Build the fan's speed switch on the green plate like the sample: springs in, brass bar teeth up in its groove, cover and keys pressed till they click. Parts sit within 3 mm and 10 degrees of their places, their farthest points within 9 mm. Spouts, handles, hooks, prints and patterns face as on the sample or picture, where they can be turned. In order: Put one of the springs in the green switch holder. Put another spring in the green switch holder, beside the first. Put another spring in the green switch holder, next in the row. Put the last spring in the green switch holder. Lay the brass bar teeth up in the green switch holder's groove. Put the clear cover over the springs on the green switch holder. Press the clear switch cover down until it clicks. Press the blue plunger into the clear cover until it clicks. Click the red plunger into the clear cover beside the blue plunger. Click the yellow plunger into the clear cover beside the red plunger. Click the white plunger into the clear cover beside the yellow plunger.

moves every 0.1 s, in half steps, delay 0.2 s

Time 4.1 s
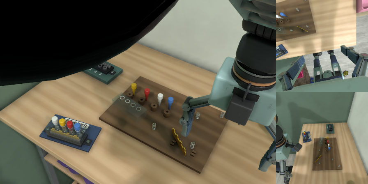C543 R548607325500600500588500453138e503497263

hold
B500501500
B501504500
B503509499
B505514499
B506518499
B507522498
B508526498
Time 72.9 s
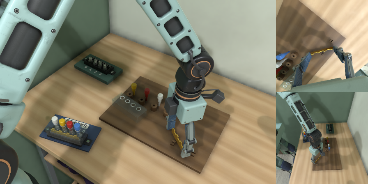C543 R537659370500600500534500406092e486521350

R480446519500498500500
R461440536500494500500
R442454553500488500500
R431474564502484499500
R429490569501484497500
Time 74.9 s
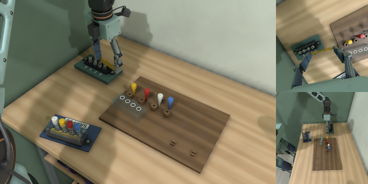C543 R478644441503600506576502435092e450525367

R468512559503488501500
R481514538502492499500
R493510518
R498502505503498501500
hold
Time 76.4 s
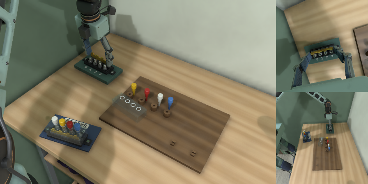C543 R469652456504599516583506444092e447534374

R503508503482500503500
R502508504486500502500
R501506502491500499500
hold
R500504500
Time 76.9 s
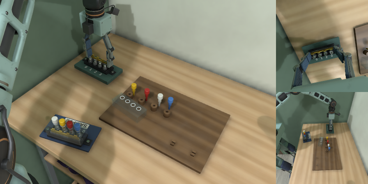C543 R469654457500600501583500444092e450545381

hold
hold
R500500500500500500500
hold
hold
hold
R500500500500500500512
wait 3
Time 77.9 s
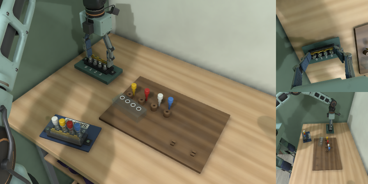C543 R469654457500600500583500444096e450546381

R500494500
R500478500
R502462495500502500500
R504450479498504501500
R509450459498512501500
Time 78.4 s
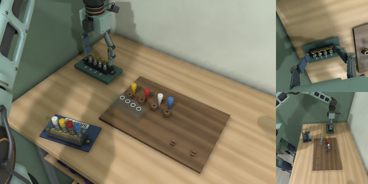C543 R469651457500600500583500444104e450545380

R517468437500530500500
R521486420500548500500
R525494414500562500500
R530498416500568500500
R535500418498570501500
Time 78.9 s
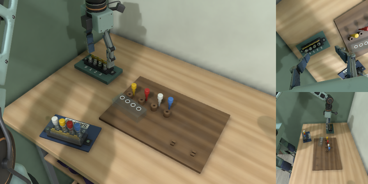C543 R473642444500600500569500427104e449530371

R540498420498572501500
R546498424497572499500
R550500427497570499500
R553502430500570500500
R556504433500570500500
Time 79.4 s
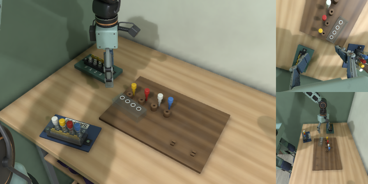C543 R484642419500600500501500400104e447519361

R561508438497570499500
R554514447497564499500
R537520463500546500500e505510511
R521520478500530500500
R510512492
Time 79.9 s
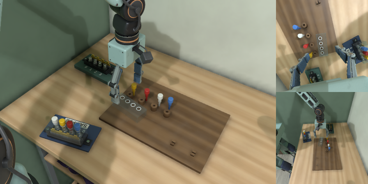C543 R499645403499600500442500419104e450517359

R504502498499502498500
hold
R498500501
hold
R500500500500500500460
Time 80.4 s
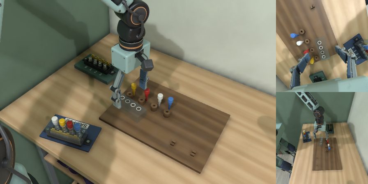C543 R501647401500600500434500425104e450518360

R500500500500500500460
R500500500500500500460
R500500500500500500466
hold
hold
